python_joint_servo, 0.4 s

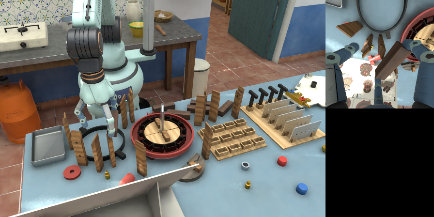R joints 16 22 93 6 57 -93, 492 -126 187, 2 4 -100, 27 96 5, 103, tips 0 -56 148, 56 26 147, -55 26 147. Torso joints 280. Base. Camera 1129 -180 687, -75 29 -59, 36 93 1
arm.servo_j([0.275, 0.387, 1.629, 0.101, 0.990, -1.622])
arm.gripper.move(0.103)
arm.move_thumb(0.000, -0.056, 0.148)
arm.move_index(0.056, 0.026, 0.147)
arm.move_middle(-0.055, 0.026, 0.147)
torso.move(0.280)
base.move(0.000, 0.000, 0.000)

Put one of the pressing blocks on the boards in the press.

arm.servo_j([0.059, 0.285, 1.808, 0.077, 0.916, -1.606])
arm.gripper.move(0.088)
arm.move_thumb(0.000, -0.057, 0.148)
arm.move_index(0.041, 0.024, 0.148)
arm.move_middle(-0.039, 0.023, 0.147)
